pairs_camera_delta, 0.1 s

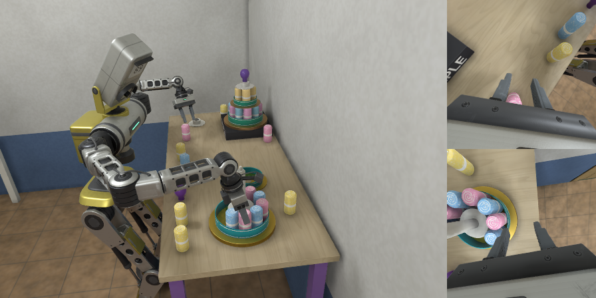R 66 214 1125, 29 81 51, 22 47 -86, 51. L -185 -161 1864, 30 95 4, -85 29 -44, 41. Base. Camera 1707, -5 -87 -48

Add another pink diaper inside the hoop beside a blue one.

R: position x=+0 y=+0 z=+0 | L: position x=-6 y=-6 z=+9 rotation rx=-1.6 ry=+2.7 rz=+0.4 grip=+27 | base forward=+0 left=+0 turn_left=+0.0
